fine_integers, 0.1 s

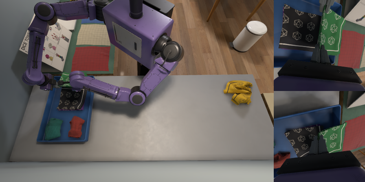R 550 -276 901, -22 -9 -97, -74 -63 22, 6. L 464 -174 899, 6 -47 -88, -77 -58 26, 6. Base. Camera 534 418 1757, -31 -28 -91, -64 77 -1
54960,-27575,90134,26817,-12487,-2457,581,46446,-17438,89913,24496,-11449,3592,606,0,0,0

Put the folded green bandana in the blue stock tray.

58005,-25168,88614,26794,-12408,-2192,200,49548,-15028,88397,24440,-11418,2566,233,6,1,0
